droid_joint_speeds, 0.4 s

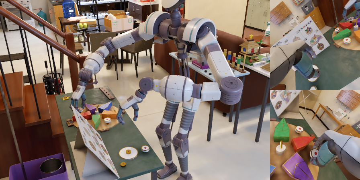R joints 52 60 -60 100 48 -45 28, 684 -333 858, 1 0 -100, 96 27 1, 36, tips 21 29 153, 31 85 154, 5 86 154. L joints 64 56 -67 120 45 -62 40, 614 161 965, 0 0 -100, -91 42 1, 54, tips 21 -20 153, 30 -95 154, 6 -95 155. Torso joints 548. Camera 1435 1262 1819, -56 -70 -43, -77 64 -3

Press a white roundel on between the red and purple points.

[-0.02, -0.02, -0.01, -0.04, -0.02, 0.03, -0.01, 0.83, 0.000, 0.000, 0.000, 0.000, 0.000, 0.000, 0.000, 0.000, 0.000, 0.00, 0.00, 0.00, 0.00, 0.00, 0.00, 0.00, 0.55, 0.000, 0.000, 0.000, 0.000, 0.000, 0.000, 0.000, 0.000, 0.000, 0.000]
